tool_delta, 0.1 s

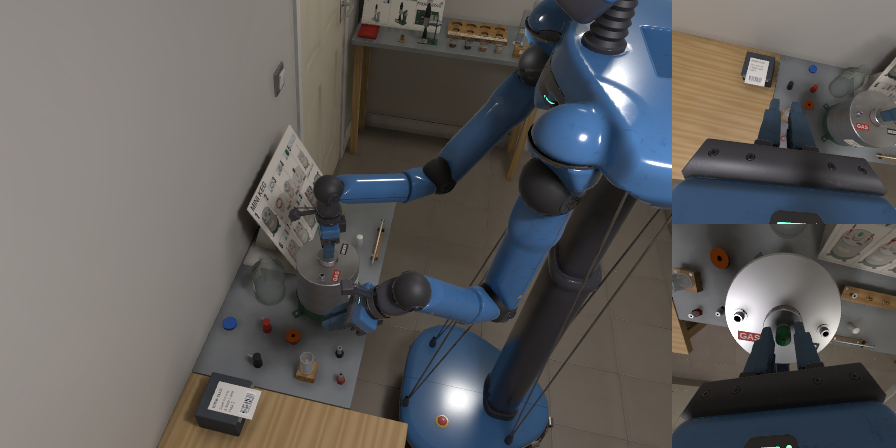R 2 1119 954, 0 100 0, -15 0 99, 29. L 11 993 642, -69 71 15, 21 0 98, 15. Base. Camera 1355, 2 73 68, 100 -2 0

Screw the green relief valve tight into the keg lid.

R500500500500500500481 L500500500 B500500500
